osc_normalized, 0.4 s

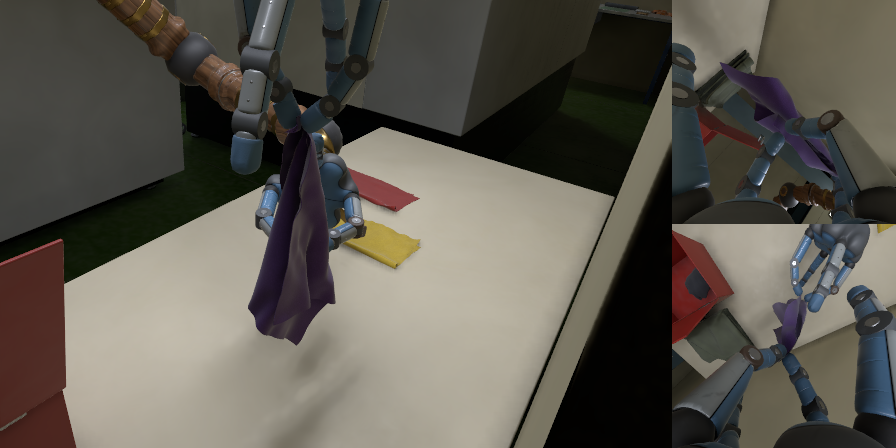R 751 117 448, 0 -1 -100, 97 25 0, 0, tips 0 -8 180, 116 0 177, 0 10 179, -115 0 177. L 720 195 249, 49 -86 -11, 87 50 -1, 8, tips 0 16 175, 138 0 164, 0 -12 173, -138 0 164. Base. Camera 1001 -267 598, -40 77 -50, 85 51 9

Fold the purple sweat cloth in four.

[0.000, 0.000, 0.000, 0.000, 0.000, 0.000, 1.00, 0.000, 0.000, 0.000, 0.000, 0.000, 0.000, 0.000, 0.000, 0.000, 0.000, 0.000, 0.000, 0.035, -0.059, -0.003, 0.000, 0.000, 0.000, 0.69, 0.000, 0.000, 0.000, 0.000, 0.000, 0.000, 0.000, 0.000, 0.000, 0.000, 0.000, 0.000, 0.000, 0.000, 0.000]
